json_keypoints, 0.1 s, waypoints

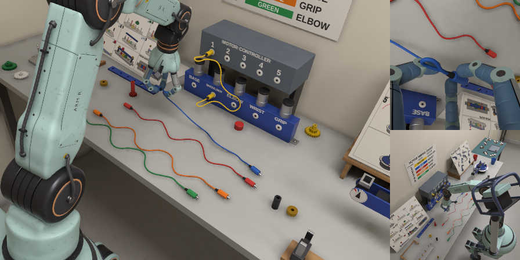R 439 127 114, 0 16 -99, 0 99 16, 21, tips 0 -30 140, 13 4 140, -12 0 138. Base. Camera -253 -500 729, 63 44 -64, 62 -78 8
{"arm": {"points": [438.6, 107.8, 232.2, 439.0, 106.7, 110.4, 439.1, 147.5, 117.1], "thumb": [0.0, -30.3, 139.8], "index": [13.3, 3.6, 139.9], "middle": [-11.8, 0.3, 137.7]}, "base": [0.0, 0.0, 0.000]}

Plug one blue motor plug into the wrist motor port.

{"arm": {"points": [440.7, 62.9, 233.7, 444.5, 79.0, 114.2, 448.6, 103.8, 120.4], "thumb": [0.0, -29.9, 139.6], "index": [-0.3, 0.4, 133.5], "middle": [-1.0, 0.8, 132.8]}, "base": [0.4, 0.6, 0.000]}
